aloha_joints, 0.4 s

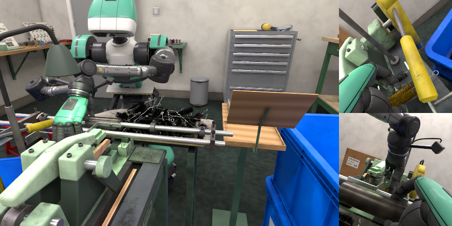R joints 78 36 -69 121 -9 -65 91, 638 15 765, 60 37 -71, 78 -8 63, 42, tips 16 20 124, 24 73 125, 7 79 125, -10 41 61, -21 40 55. L joints 110 10 -72 52 54 -70 36, 791 29 759, 0 0 -100, -99 11 0, 29, tips 15 -25 124, 24 -68 125, 6 -69 125, -10 -40 66, -21 -39 60. Torso joints 45. Base. Camera 1318 376 1092, -92 -10 -39, -10 99 -1
[1.927, 0.174, -1.259, 0.915, 0.951, -1.213, 0.628, 0.30, 0.015, -0.025, 0.124, 0.024, -0.068, 0.125, 0.006, -0.069, 0.125, -0.010, -0.040, 0.066, -0.021, -0.039, 0.060, 1.367, 0.630, -1.205, 2.104, -0.160, -1.134, 1.588, 0.43, 0.016, 0.020, 0.124, 0.024, 0.073, 0.125, 0.007, 0.079, 0.125, -0.010, 0.041, 0.061, -0.021, 0.040, 0.055, 0.045, 0.000, 0.000, 0.000]

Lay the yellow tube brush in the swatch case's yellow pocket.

[1.927, 0.171, -1.259, 0.908, 0.952, -1.212, 0.625, 0.24, 0.015, -0.030, 0.124, 0.024, -0.068, 0.125, 0.006, -0.066, 0.125, -0.010, -0.040, 0.065, -0.021, -0.039, 0.060, 1.367, 0.629, -1.204, 2.096, -0.149, -1.133, 1.588, 0.28, 0.016, 0.026, 0.123, 0.023, 0.071, 0.124, 0.007, 0.077, 0.125, -0.010, 0.041, 0.061, -0.021, 0.040, 0.055, 0.045, 0.000, 0.000, 0.000]
